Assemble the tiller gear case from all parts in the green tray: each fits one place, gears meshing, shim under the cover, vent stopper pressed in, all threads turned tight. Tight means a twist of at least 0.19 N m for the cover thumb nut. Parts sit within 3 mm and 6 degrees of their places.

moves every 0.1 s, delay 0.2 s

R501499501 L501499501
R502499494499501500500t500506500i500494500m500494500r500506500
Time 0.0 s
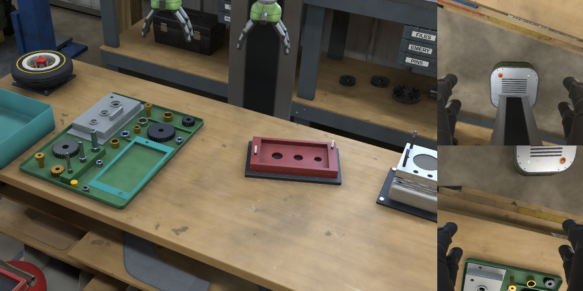C537 R464708676500600500598500480126t518426647i518574647m482574647r482426647e495671742 L541708657500600500402500519126t518574647i518426647m482426647r482574647e587661717

R505500484497503501500t500512500i500489500m500489500r500511500e497502491
R508500473495505501500t500511500i500489500m500489500r500511500e496502487 L500500501
R511499465494506501500t500509499i500490499m500490499r500511499e495504482 Le500500500
R512499459493507502500t500506500i500489500m500489500r500511500
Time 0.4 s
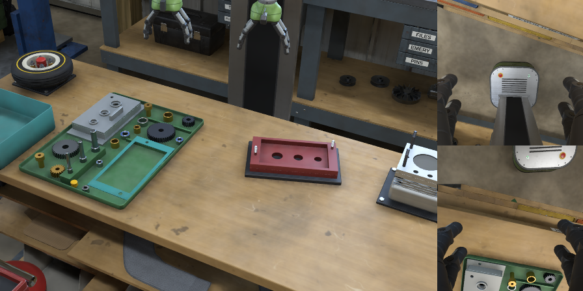C537 R465708672499600498597500478114t518435647i518565647m482565647r482435647e494672740 L541708657500600500402500519126t518574647i518426647m482426647r482574647e587661717

R513499454491508502500t500505500i500489500m500489500r500511500
R514498451490509502500t500506500i500488500m500488500r500512500
R513498451490509503500t500507500i500489500m500489500r500511500
R513499452490510503500t500508500i500489500m500489500r500511500
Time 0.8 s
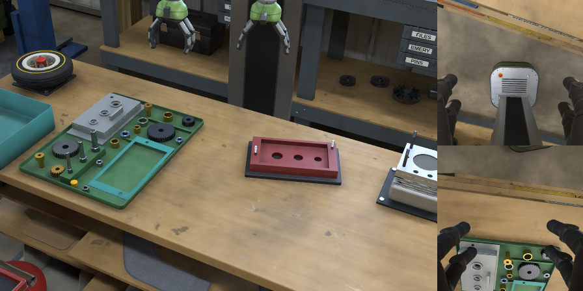C537 R468708656496599490595501469096t518443647i518554647m482554647r482446647e492674731 L541708657500600500402500519126t518574647i518426647m482426647r482574647e587661717

R512501452490510504500t500508500i500488500m500488500r500512500
R511507453489510504500t500508500i500488500m500488500r500512500
R510515455489510504500t500509500i500488500m500488500r500512500
R508521463491508504500t500509500i500488500m500488500r500512500
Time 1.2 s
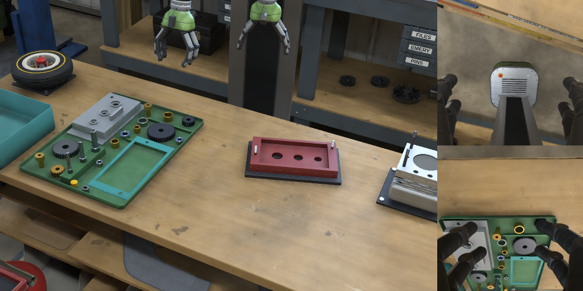C537 R473709632488597478589501454070t518453647i518539647m482539647r482462647e491677718 L541708657500600500402500519126t518574647i518426647m482426647r482574647e587661717

R505523474493506503500t500511500i500494500m500494500r500505500
R502521486t500512500i500494500m500494500r500506500
R501516494497501501500t500512500i500496500m500496500
R500510499t500504499i500492498m500492498r500508498
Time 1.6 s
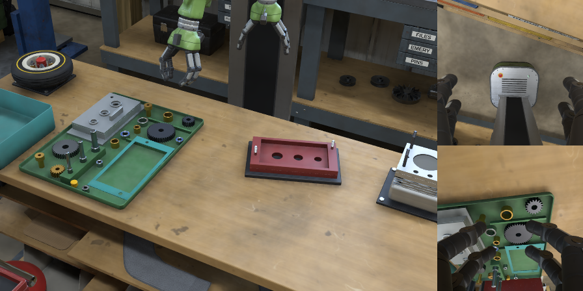C537 R475718618480593470583500445046t518465647i518527647m482527647r482473647e493679711 L541708657500600500402500519126t518574647i518426647m482426647r482574647e587661717

Rt500513496i500477492m500477492r500523492
Rt500501500i500499500m500499500r500501500
Rt500510498i500491497m500491497r500509497
Rt500498502i500512504m500512504r500488504
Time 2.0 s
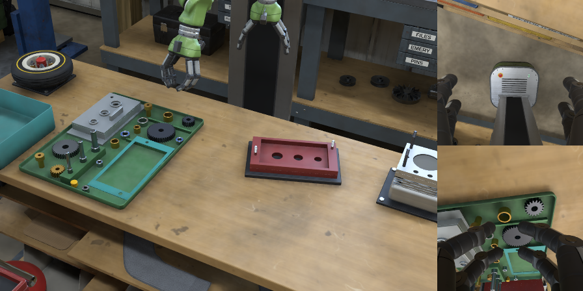C537 R475721617479593469583500445019t518478645i518513643m482513643r482487643e493680711 L541708657500600500402500519126t518574647i518426647m482426647r482574647e587661717

hold
hold
R501499502
Rt500499500
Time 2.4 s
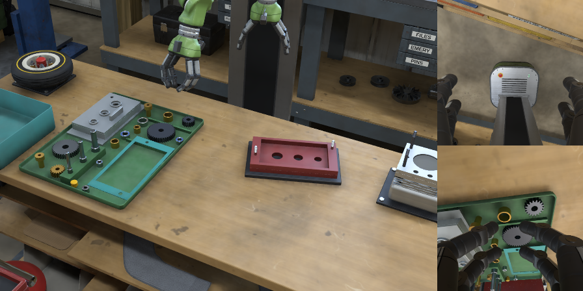C537 R475721617479593469583500445025t518479646i518519646m482519646r482481646e493680711 L541708657500600500402500519126t518574647i518426647m482426647r482574647e587661717

hold
R500499501
hold
R498499500
R493499494500501500500
R487501488
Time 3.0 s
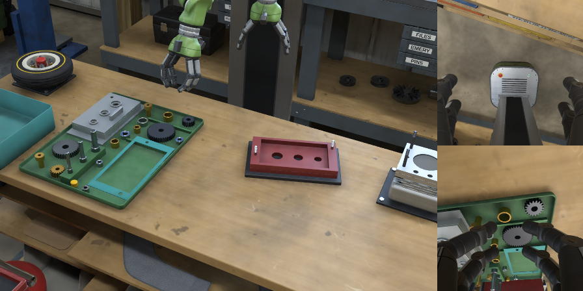C537 R475721617479593469583500445031t518477646i518523647m482523647r482477647e493681712 L541708657500600500402500519126t518574647i518426647m482426647r482574647e587661717

R482505483
R480511482
R485517486
R492519492
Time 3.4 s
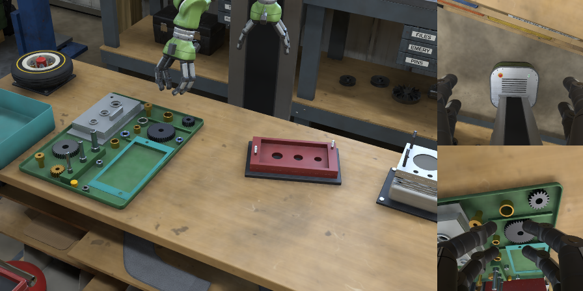C537 R471722614479593469583500444031t518477646i518523647m482523647r482477647e492679707 L541708657500600500402500519126t518574647i518426647m482426647r482574647e587661717

R497516498
R499511501
R500505501
hold
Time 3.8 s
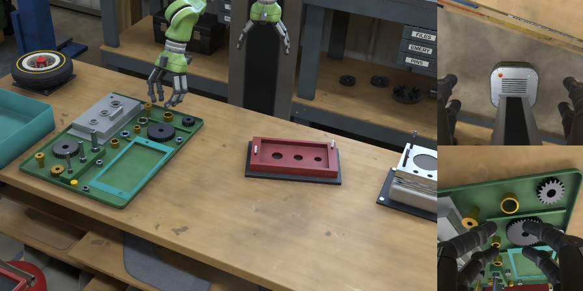C537 R465730608479593469583500444031t518477646i518523647m482523647r482477647e490678704 L541708657500600500402500519126t518574647i518426647m482426647r482574647e587661717

hold
R500500501
R500506501
R501513501
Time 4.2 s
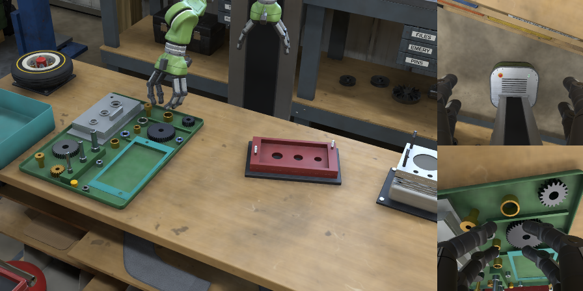C537 R465731608479593469583500444031t518477646i518523647m482523647r482477647e490678704 L541708657500600500402500519126t518574647i518426647m482426647r482574647e587661717

R501516501
R501516501
R501514501
R500511501
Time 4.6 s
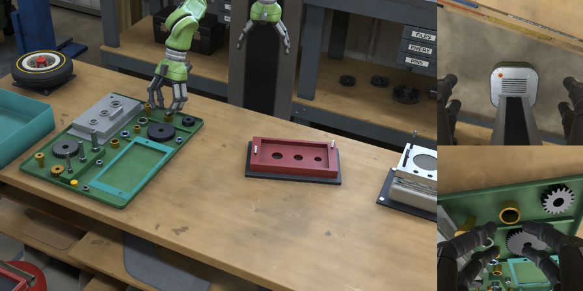C537 R465736608479593469583500444031t518477646i518523647m482523647r482477647e490679704 L541708657500600500402500519126t518574647i518426647m482426647r482574647e587661717

R500508501
R500505501
R501502501
hold
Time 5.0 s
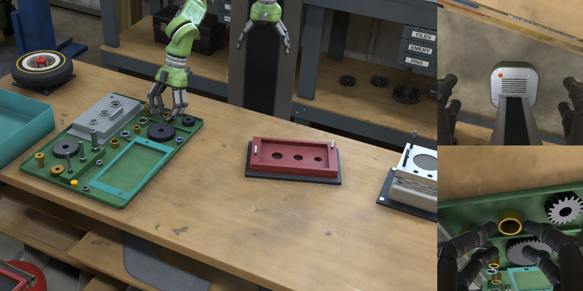C537 R465741608479593469583500444031t518477646i518523647m482523647r482477647e490680704 L541708657500600500402500519126t518574647i518426647m482426647r482574647e587661717

hold
Rt500505500i500495500m500495500r500505500
hold
Rt500505500i500494500m500494500r500506500
Rt500499500i500500499m500494500r500506500
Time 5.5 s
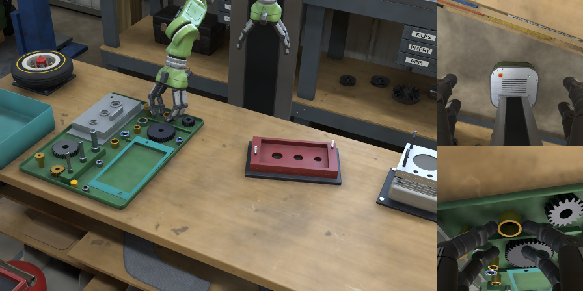C537 R465742608479593469583500444029t518477647i518523647m482523647r482477647e490680704 L541708657500600500402500519126t518574647i518426647m482426647r482574647e587661717

Rm500494500r500506500
Rm500494500r500506500
Rm500494500r500506500
Rm500494500r500506500
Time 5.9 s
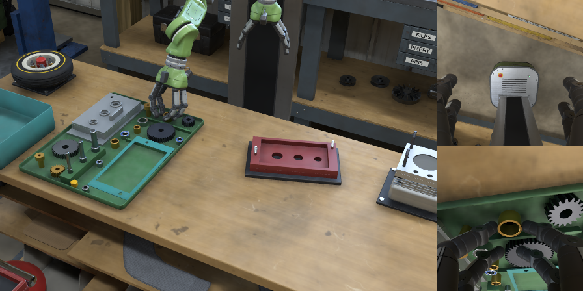C537 R465742608479593469583500444029t518478647i518522647m482514647r482485647e490680704 L541708657500600500402500519126t518574647i518426647m482426647r482574647e587661717

Rm500494500r500506500
Rm500494499r500506499
Rt500504499i500496499m500496498r500504498
Rt500508497i500490497m500492495r500508495
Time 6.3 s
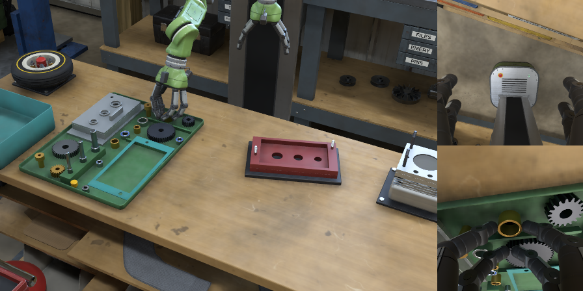C537 R465742608479593469583500444029t518477647i518522646m482508647r482492647e490680704 L541708657500600500402500519126t518574647i518426647m482426647r482574647e587661717

Rt500512496i500485495m500487493r500513493
Ri500485495
Ri500485495
hold
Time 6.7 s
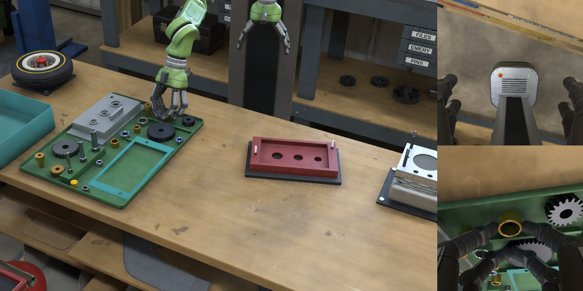C537 R465742608479593469583500444025t518480646i518521646m482506645r482494645e490680704 L541708657500600500402500519126t518574647i518426647m482426647r482574647e587661717

hold
R500498501
R500496501
R500494501
R500492501
R501491501
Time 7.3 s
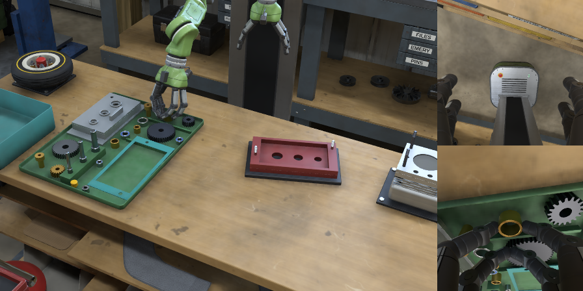C537 R465741608479593469583500444025t518480646i518521646m482506645r482494645e490680704 L541708657500600500402500519126t518574647i518426647m482426647r482574647e587661717

R501489501
R500487500
R500484501
R500480501
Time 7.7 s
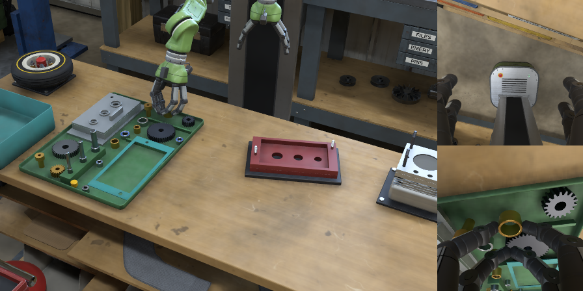C537 R465738608479593469583500444025t518480646i518521646m482506645r482494645e490679704 L541708657500600500402500519126t518574647i518426647m482426647r482574647e587661717

R501476501
R500469501
R500465501
R500466500
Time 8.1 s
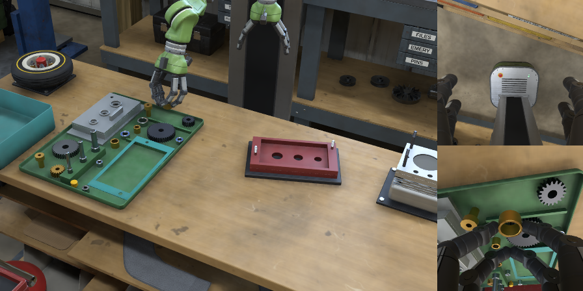C537 R465729608479593469583500444025t518480646i518521646m482506645r482494645e490678704 L541708657500600500402500519126t518574647i518426647m482426647r482574647e587661717

R501473500
R501484501
hold
R500499501
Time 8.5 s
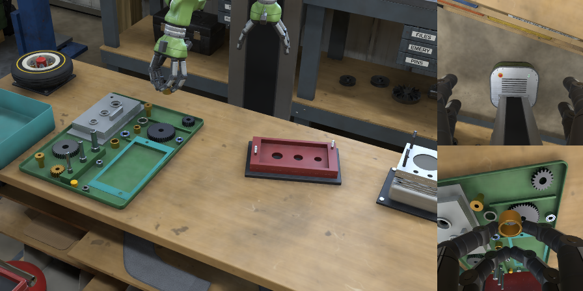C537 R465717608479593468583500444025t518480646i518521646m482506645r482494645e490676702 L541708657500600500402500519126t518574647i518426647m482426647r482574647e587661717

hold
hold
B501499506
B503498516
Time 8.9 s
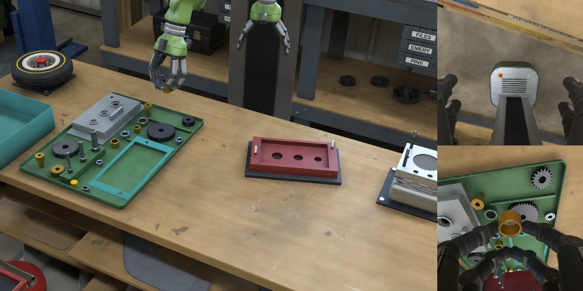C537 R465716608479593469583500444025t518480646i518521646m482506645r482494645e489675702 L541708657500600500402500519126t518574647i518426647m482426647r482574647e587661717

B506498529
B508497541
B510496551
B512495560
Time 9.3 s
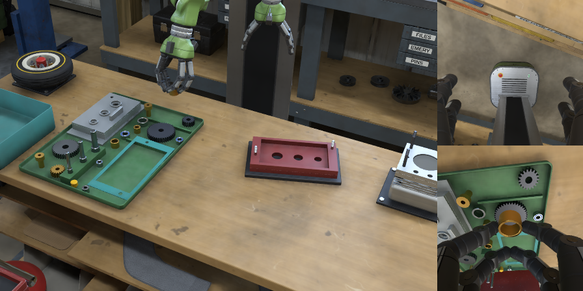C537 R473716602481593468586500449025t518480646i518521646m482506645r482494645e491675698 L545708656500600500401500514126t518574647i518426647m482426647r482574647e587661718

B514494568
B515493574
B515493579
B516494581
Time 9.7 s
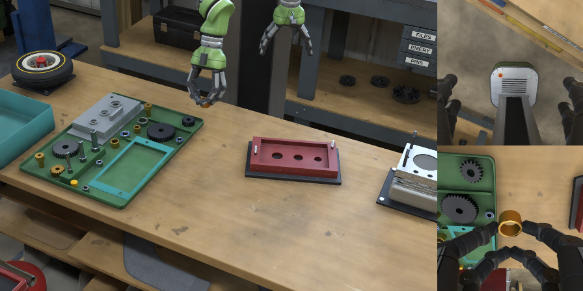C537 R494716588486593465593500463025t518480646i518521646m482506645r482494645e498675685 L558708652500600500400500499126t518574647i518426647m482426647r482574647e590661720

B516494581
B516494579
B515494577
B514494571
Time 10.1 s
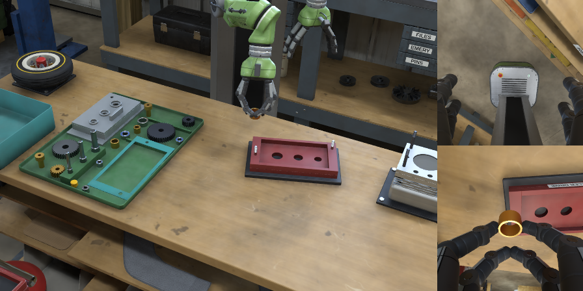C537 R535716573495593463599500488025t518480646i518521646m482506645r482494645e512675669 L579708651500600500404500473126t518574647i518426647m482426647r482574647e593661725

B513494564
B511495555
B509496545
B506497534
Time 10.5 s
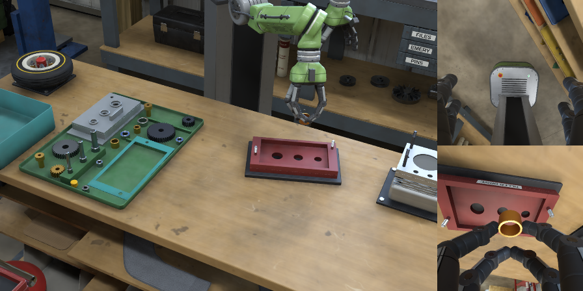C537 R564716569502593463600500506025t518480646i518521646m482506645r482494645e527675658 L595708654500600500410500456126t518574647i518426647m482426647r482574647e595661730

B504498522
B502499510
hold
hold
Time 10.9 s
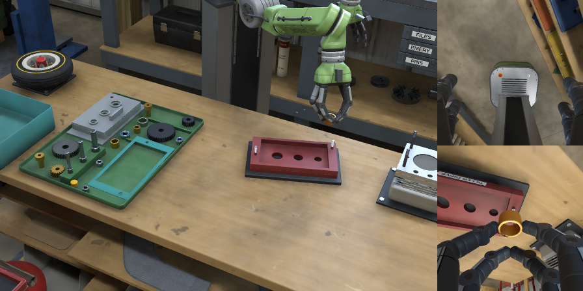C537 R583716569506593463599500517025t518480646i518521646m482506645r482494645e535675654 L603708657500600500415500447126t518574647i518426647m482426647r482574647e595661732

R499497501
R500495501
R500493501
R500491501
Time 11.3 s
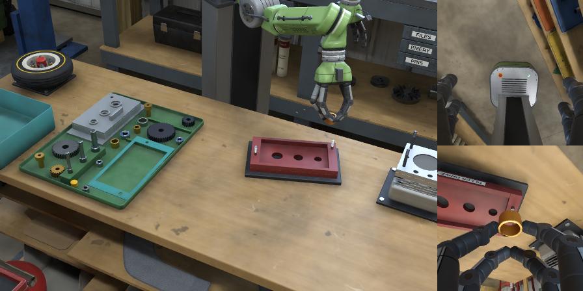C537 R582715569506593463599500517025t518480646i518521646m482506645r482494645e535675654 L603708657500600500416500447126t518574647i518426647m482426647r482574647e595661732

R499490500
R496490500500501500500
R490493498500502500500
R484497495500503500500
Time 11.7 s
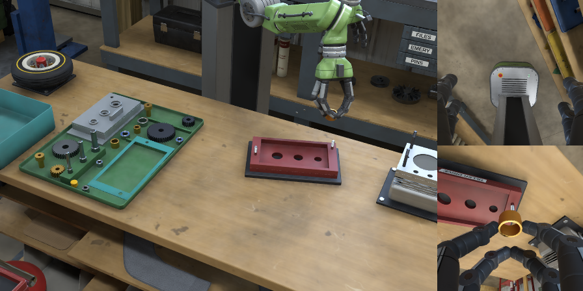C537 R582712569506593463599500517025t518480646i518521646m482506645r482494645e536675653 L603708657500600500415500447126t518574647i518426647m482426647r482574647e595661732

R477498492500504500500
R472499491500505500500
R464500489500507500500
R458502487500508500500
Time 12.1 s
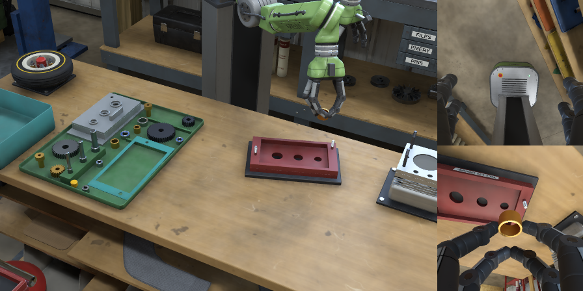C537 R576711567505593463599500513025t518480646i518521646m482506645r482494645e534675653 L603708657500600500415500447126t518574647i518426647m482426647r482574647e595661732

R456508486500508500500
R458517487500508501500
R463529489500507501500t500509497i500484494
R471536491500506500500
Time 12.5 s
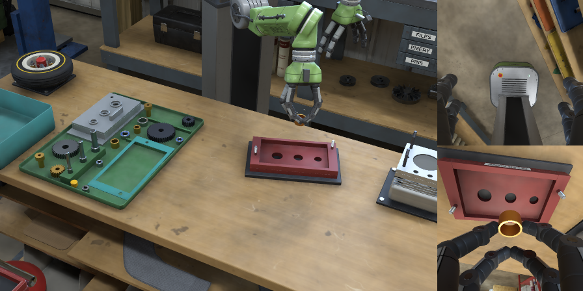C537 R558713561501593463600499501025t518480646i518521646m482506645r482494645e528676652 L603708657500600500415500447126t518574647i518426647m482426647r482574647e595661732

R481536495
R489531498499502500500
R496523500
R499515501
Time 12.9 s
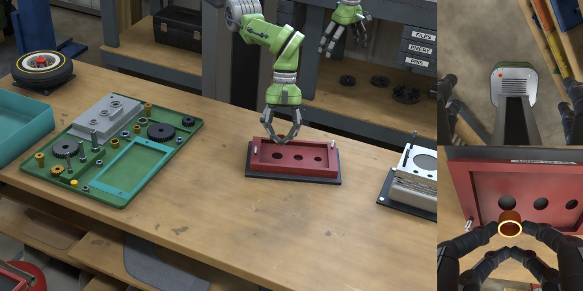C537 R547728558498593463600500494024t518480646i518520646m482506645r482494645e523679653 L603708657500600500416500447126t518574647i518426647m482426647r482574647e595661732

R500506501
hold
R500499501
hold
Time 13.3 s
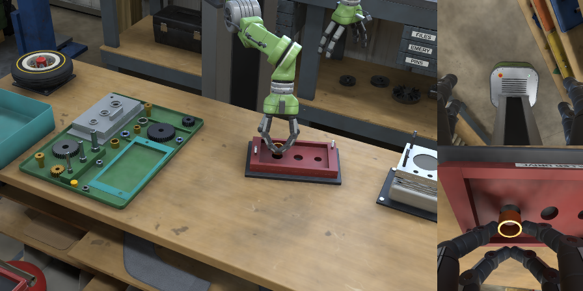C537 R546733558498593463600500493024t518480646i518520646m482506645r482494645e522681654 L603708657500600500415500447126t518574647i518426647m482426647r482574647e595661732

hold
hold
R501498501
hold
R501498501
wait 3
